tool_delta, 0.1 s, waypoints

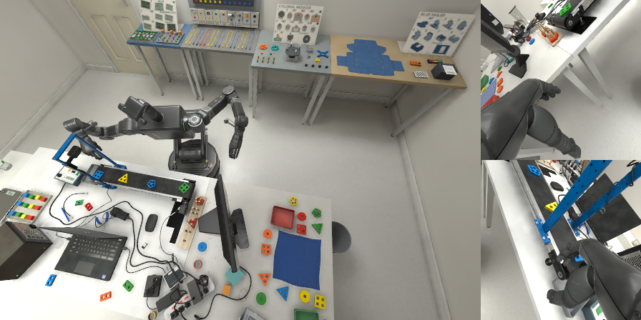R -975 1034 618, 0 100 0, 45 0 -89, 54, tips 15 13 124, 24 82 125, 6 81 125, -10 40 66, -22 39 59. L -79 1088 659, 0 100 -1, 41 0 91, 96, tips 15 12 123, 21 -106 124, 4 -106 125, -13 -107 122, -28 -104 102. Base. Camera 1163, -3 88 47, 100 3 0

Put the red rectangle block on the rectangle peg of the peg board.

R502501499500500500501t500500500i500500500m500500500r500499500l500500500 L498500501500500500500 B500472518
